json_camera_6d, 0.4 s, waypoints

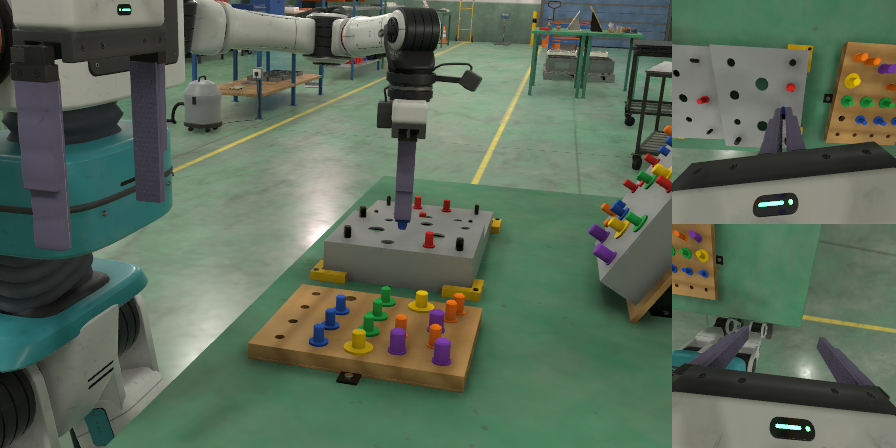R -181 -13 608, -3 96 29, -27 27 -92, 128. L 99 -21 1139, -3 96 29, -8 28 -96, 7. Base. Camera 413, 3 -96 -29
{"right": {"position": [-0.181, -0.013, 0.608], "rotation": [0.961, 0.106, -0.254, -0.274, 0.271, -0.923], "gripper": 0.128}, "left": {"position": [0.099, -0.021, 1.139], "rotation": [0.996, 0.056, -0.066, -0.080, 0.282, -0.956], "gripper": 0.007}, "base": [0.000, 0.000, 0.000]}

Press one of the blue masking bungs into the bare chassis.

{"right": {"position": [-0.181, -0.013, 0.608], "rotation": [0.961, 0.106, -0.254, -0.274, 0.270, -0.923], "gripper": 0.128}, "left": {"position": [0.171, -0.053, 1.263], "rotation": [0.991, -0.008, 0.133, 0.130, 0.286, -0.949], "gripper": 0.000}, "base": [0.000, 0.000, 0.000]}
